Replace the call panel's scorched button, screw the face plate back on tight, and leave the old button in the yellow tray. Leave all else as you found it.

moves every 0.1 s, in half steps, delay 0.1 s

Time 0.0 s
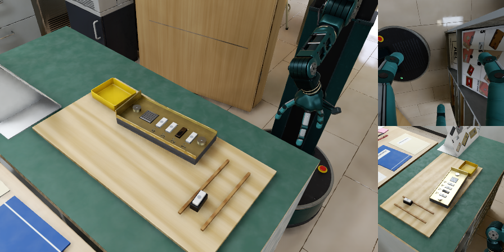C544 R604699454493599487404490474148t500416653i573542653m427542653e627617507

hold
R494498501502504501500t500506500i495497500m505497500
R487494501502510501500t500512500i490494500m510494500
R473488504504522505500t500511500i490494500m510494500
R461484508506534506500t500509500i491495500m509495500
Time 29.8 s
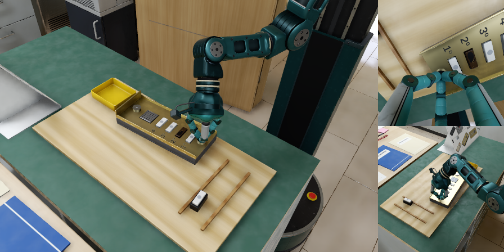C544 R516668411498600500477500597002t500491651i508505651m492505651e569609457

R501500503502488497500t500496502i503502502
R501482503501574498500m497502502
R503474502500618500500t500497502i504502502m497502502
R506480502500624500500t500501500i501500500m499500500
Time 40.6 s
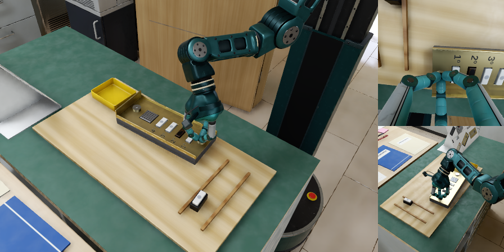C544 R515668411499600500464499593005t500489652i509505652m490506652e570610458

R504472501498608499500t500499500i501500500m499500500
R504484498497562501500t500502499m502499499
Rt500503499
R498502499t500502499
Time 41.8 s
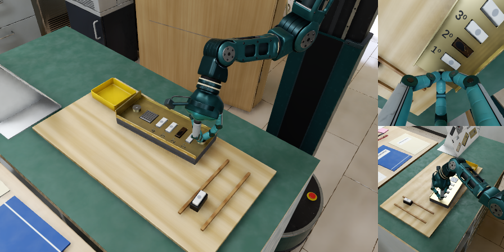C544 R516668411499600500526500597003t500490651i508505651m491505651e576612460

R501526503502370497500i502501502m498501502
R502522504502386497500t500496503
R504506505502470497500i504502503m497502503
R503486507502562497500t500495503
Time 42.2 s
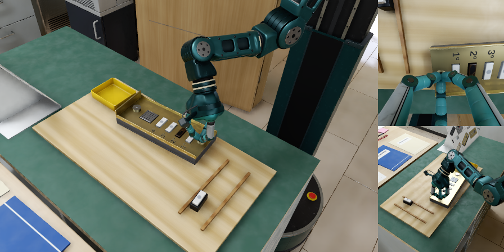C544 R515668411498600500449499586001t500491651i508504651m492505651e566608456

R502478504501614498500i504502502m496502502
R502478501500624500500i502501500m499501500
R504504501499624502500t500501499i499500499m501500499
R504528498499612502500t500502499
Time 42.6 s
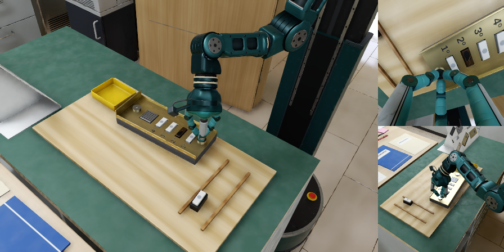C544 R515665412501600501523498597010t500487654i511507653m489506653e578613460

R502536497499536502500t500502499
R498528499499450502500
R501528503501394498500
R501528503504376498500t500498501
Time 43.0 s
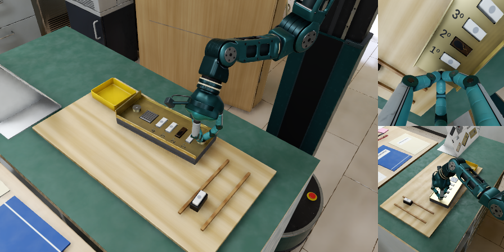C544 R515668411499600500532501595003t500491652i508505652m491505652e577612460

R501528503504370498500
R502526504502372497500t500497502i503502502
R504512505501442496500t500496502m498501502
R503490507502538497500t500495503
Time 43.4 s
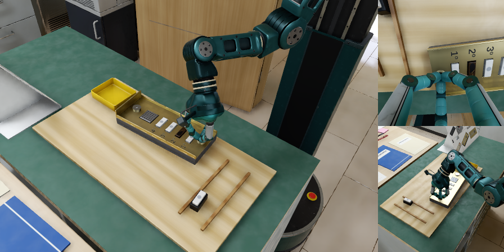C544 R515668411498600500450499587001t500491651i508504651m492505651e566608456

R504480505501602498500i504502503m497502503
R504474501500622500500i502501501m498501501
R504494501500624500500t500501500i500500499m500500499
R504522498499622502500t500502499i499499499
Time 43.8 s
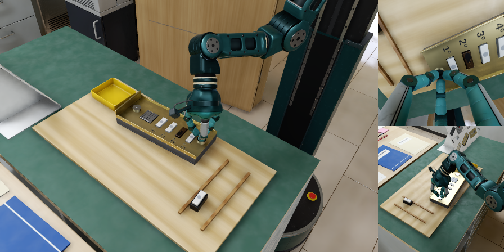C544 R515665412500600502517498599009t500486654i511506654m489506653e577613460

R502538497499564502500
R499532497499474502500
R501528503501406498500
R502528504501378498500m499500501
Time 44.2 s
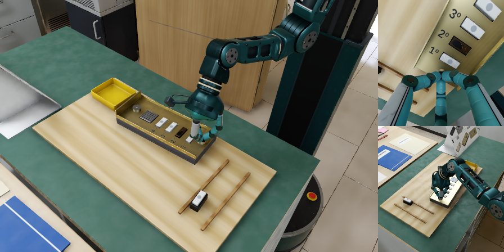C544 R515668411499600500538500593003t500491651i508505651m491505651e577613460

R502526504502372497500t500497502
R502526504504370498500i503502502m498501502
R504516505502414497500t500496502i504502502
R503496507502508497500t500495503m497501503
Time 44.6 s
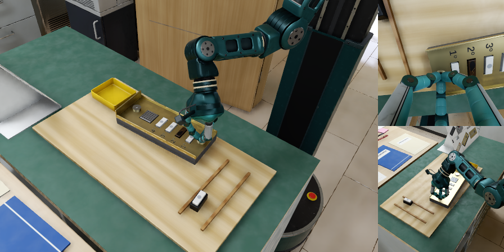C544 R515668410498600500454499589001t500491651i508504651m492505651e566608456

R503482507502588497500i504503503
R503474502501620498500
R506486502498624499500t500501500i499500500m500500499
R506516499499624502500t500502499
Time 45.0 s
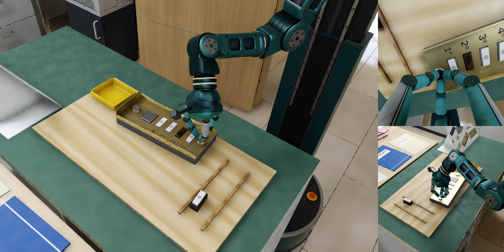C544 R515665412500600502510498599010t500486654i512507654m489506654e576612460

R502536497499588502500
R498534496499500502500
R500528500501422498500
R502528504501384498500m500500501
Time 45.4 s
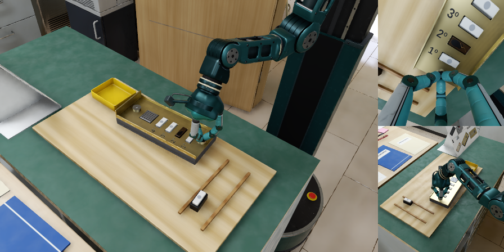C544 R515668411499600500542500591003t500490652i508505652m490506652e578613460

R502528504502374497500
R502528504504370498500t500497502i503502502
R502522504502392497500
R502504504502478497500i504502502m498501502
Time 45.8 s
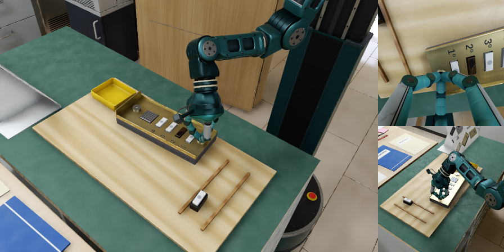C544 R515668411498600500459499591002t500491651i507504651m492505651e566608456

R501486506502568497500t500496502i505503502
R502476504501614498500t500496502m497502502
R503478502498624499500t500499500i501500500m499500500
R507506500499624502500t500501500i498499500
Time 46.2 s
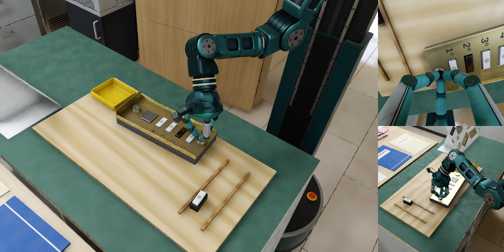C544 R515665412500600501503499600009t500487653i512507653m490506653e576612460

R504532498499608502500t500502499i498499499
R501538496499528502500
R498530499500442500500
R501528503501390498500
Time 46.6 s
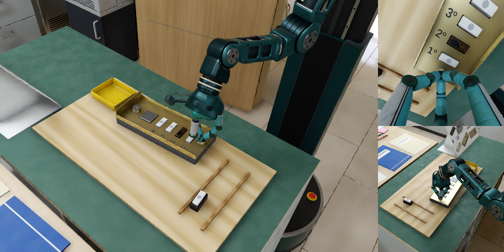C544 R515668411499600500547500588003t500490651i509505651m491505651e579613460

R502528504504376498500
R502526504504370498500t500497502i502501502
R502524504502376497500
R502508504501450496500t500496503i503502503m497502503
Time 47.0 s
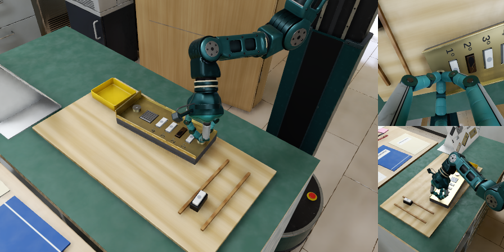C544 R515668411498600500465499594001t500491651i508504651m492505651e567608456

R503488507502546497500i504502503
R504478505502606497500t500496503m496502503
R504472501498620499500m499501501
R504478498497586501500t500501499i500500499m501500499
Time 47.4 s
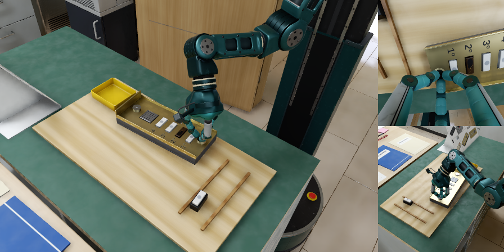C544 R515665412500600502496498600009t500487654i511506654m489506654e575612459

R504488498499540502500i499499499
R499498497t500502499
hold
hold
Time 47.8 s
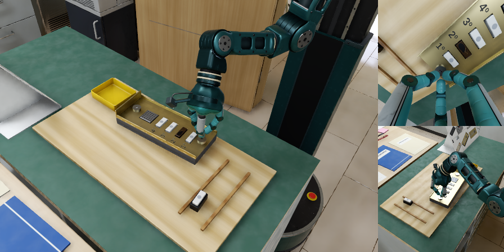C544 R516663411500600501525499597006t500488653i510506653m490506653e577613460

hold
R503520502500546500500
R503540502497584501500
R504542501497536501500
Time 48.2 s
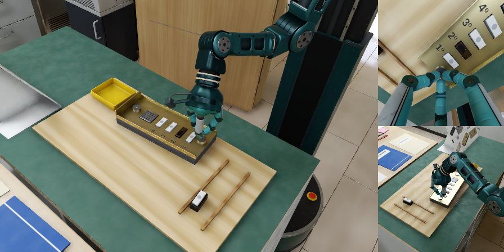C544 R515664411500600501535499594006t500489653i510506653m490506653e578613460

R503528499499452502500
R503528502503398499500
R502528501502380497500t500498501
R502526501502372497500i502501501
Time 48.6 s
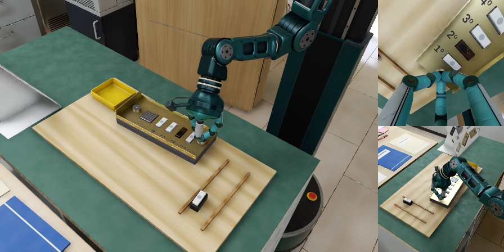C544 R516668411498600500512501599001t500491651i508504651m492505651e574611459

R503526502502370497500t500496502i503502502m498501502
R505512503502432497500t500495502i504502502m497502502
R506492506501530496500t500494503m497502503
R506478506502600497500i504503503m496502503
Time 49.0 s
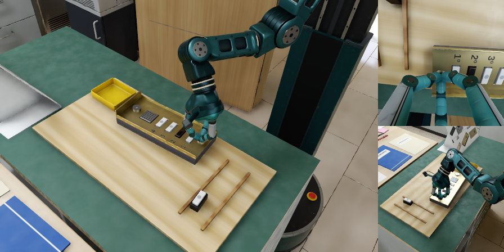C544 R515668411499600500453500588002t500491651i508505651m492505651e568609457

R505472503501624498500
R504490501500626500500t500501500i499500500m500500499
R504522498499624502500t500502499m501499499
R501536496t500502499
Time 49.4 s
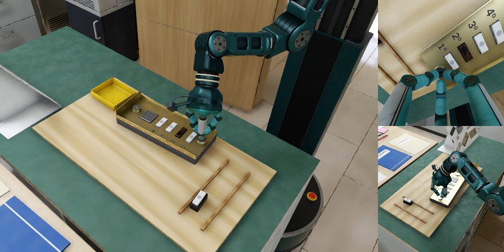C544 R516665412501600501536499593009t500487654i511506654m489506653e580613461

R499532497499484502500
R499528502500416500500
R501526503500384500500i501501501
R501526503501374498500t500501500i503502502
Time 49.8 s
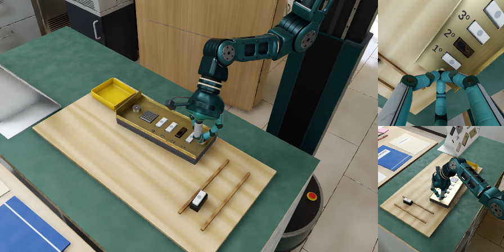C544 R516668411499600499521501598002t500488652i507504651m492504651e576612460

R501524503502370497500i504502502m497502502
R503518502502396497500i505503503m497502503
R504498505502482497500m496502503
R504480505502566497500
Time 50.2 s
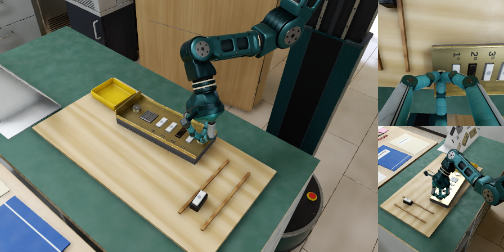C544 R516668411499600499449500586002t500489652i507504651m493504651e567608456

R502472504501608498500i505503503m496503503
R503472502497602501500i501500500m499500500
R504484501497560501500i499499499m501499499
Ri498499499
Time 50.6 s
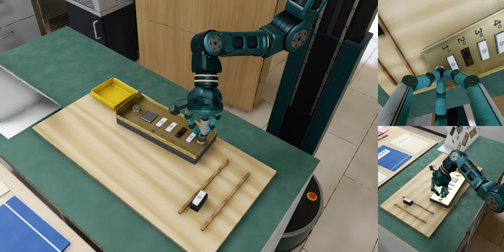C544 R516663412500600500513500599008t500489653i512507654m489506653e576612460

R499500497500502500500
R498502499
hold
hold
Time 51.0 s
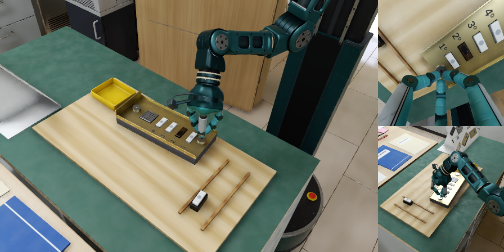C544 R516663411500600499516501599006t500489653i510506653m490506653e577612460

R502500501t500499500
Rt500493500i505503500m495503500
Rt500488500i510506500m490506500
Rt500489500i510506500m490506500
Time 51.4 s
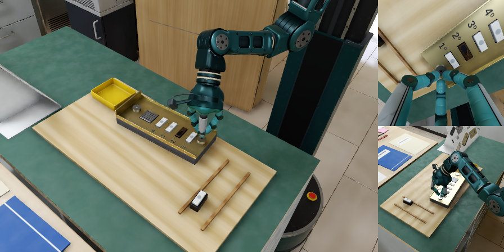C544 R516663411500600499516501599012t500485653i512507653m488507652e577612460

Rt500493500
hold
hold
R500508500
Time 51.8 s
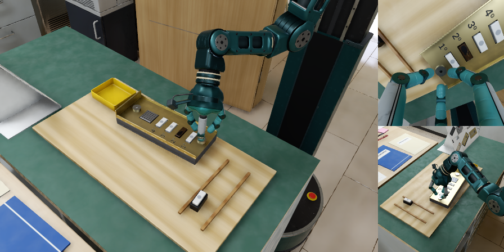C544 R516663411500600499516501599031t500476653i521512653m479512653e577612460

R500520500503502499500
R500530500
R500534500
R502530501
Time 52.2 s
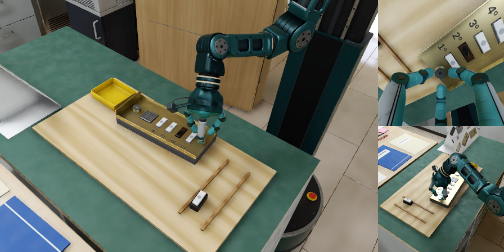C544 R516667411500600501517499599032t500476653i521512653m479512653e577612460

R502520501
R500510500
hold
hold
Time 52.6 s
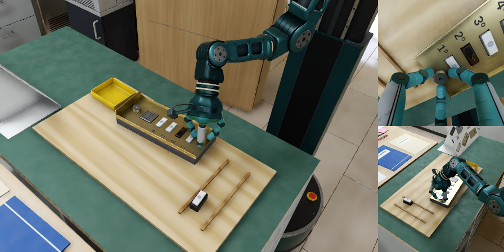C544 R516671412500600501517499599031t500476653i521512653m479512653e577612460

hold
hold
hold
R498500499
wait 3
Rt500504500i496498500m504498500
Rt500505500i495497500
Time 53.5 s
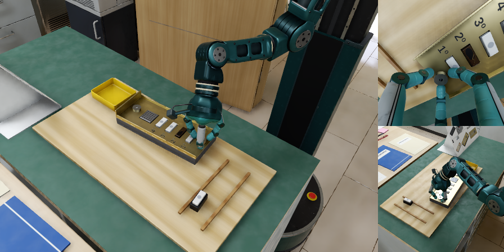C544 R516671411500600501517499599031t500476653i521512653m479512653e577612460

Rt500505500m505497500
Rt500505500i495497500m505497500
Rt500502499i497498499m502499499
Rt500506497i492495496m507496496
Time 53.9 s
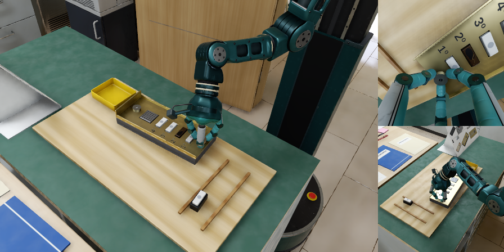C544 R516671411500600501517499599023t500480653i517510654m483510653e577612460

Rt500510495i487493493m512493493
Rt500511495i486492492m514492493
Rm513492493
hold
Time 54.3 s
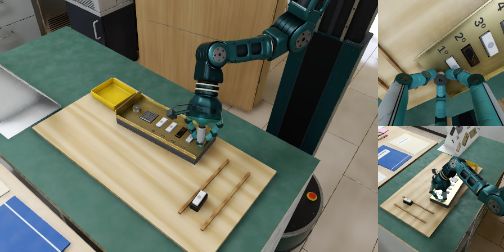C544 R516671411500600501517499599020t500481652i516509652m484509652e577612460

hold
R500496500
R500492500
R500488500
R500484500
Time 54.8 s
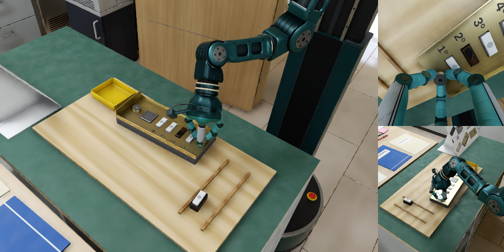C544 R516670411500600501517499599020t500481652i516509652m484509652e577612460

R500484500
R500488500
R500494500
hold
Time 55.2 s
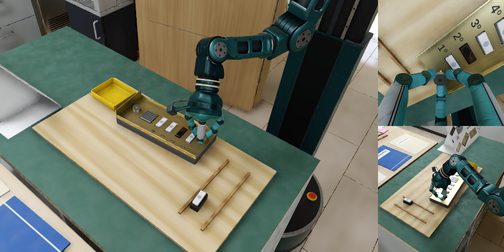C544 R516667411500600501517499599020t500481652i516509652m484509652e577612460

hold
R502494501
R503488502
R509484511
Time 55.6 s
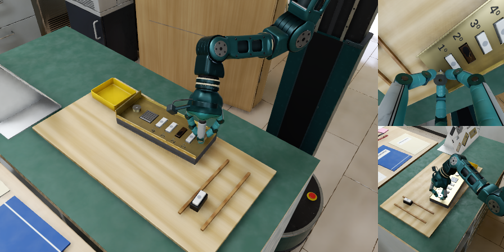C544 R516666412500600501517499599020t500481652i516509652m484509652e577613460

R519484522
R533486541
R545488554
R555492568
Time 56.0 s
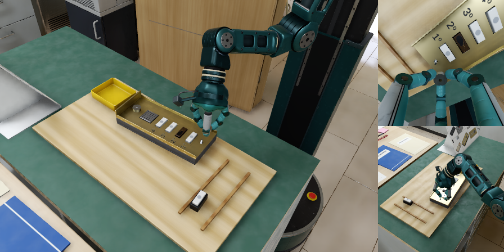C544 R521664417500600500517500599020t500481652i516509652m484509652e581614463

R560498572500500500500
R557506570
R551514561
R538526547
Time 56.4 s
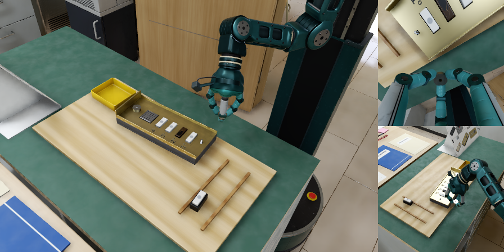C544 R534664433500600500517500599020t500481652i516509652m484509652e598617472

R525538531
R512550515
R504558505
R502556501t500511495i488492493m512492493
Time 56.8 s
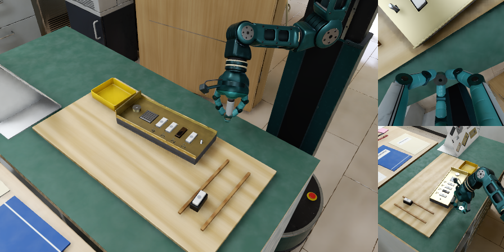C544 R537674437500600500517500599020t500481652i516509652m484509652e603617474

R502550501i488492493m512492493
R500536500i488492493m512492494
R500526500i488492493m512492494
R500516500i488492493m512492494
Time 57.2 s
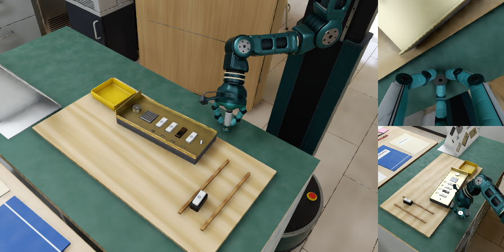C544 R537682437500600500517500599020t500481652i516509652m484509652e603617474

R500508500i488492493m512491493
R500506500i488491493m512491493
Ri488491493m512491493
R500506500500500500500i488491493m512491493
Ri488491493m512491493
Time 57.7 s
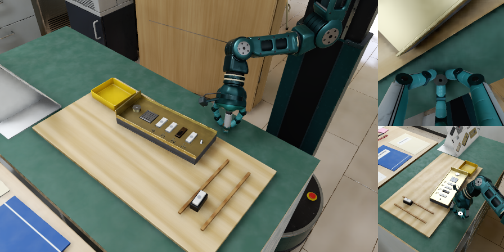C544 R537682437500600500517500599020t500481652i516509652m484509652e603617474

R498500499i488491493m512491493
Ri488491493m512491493
Ri488491493m512491493
Ri488491494m512491494
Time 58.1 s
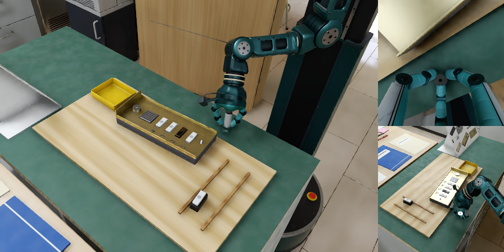C544 R537682437500600500517500599020t500481652i516509652m484509652e603617474

Ri488491494m512491494
Rt500507497i492494496m508494496
Rt500502499i498499499m502499499
Rt500499500i501500500m499500500
Rt500499500i501501500m499501500
Rt500498500i502501500m498501500
Rt500498500i502501500m498501500
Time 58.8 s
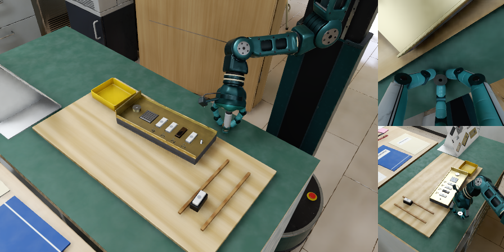C544 R537682437500600500517500599024t500479652i517510652m482510652e603617474

Rt500493500i507504500m494504500
Rt500491500i508505500m493504500
Rt500492500i508505500m493504500
Rt500494500i506504500m495503500
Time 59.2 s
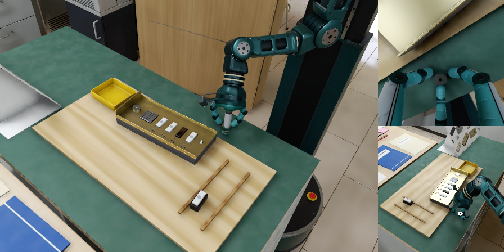C544 R537682437500600500517500599040t500471652i524514652m476514652e603617474

R500500500t500499500
R502494501t500499500
R502484501t500505499i494497499m505497499
R500468500t500509497i488493496m511493496
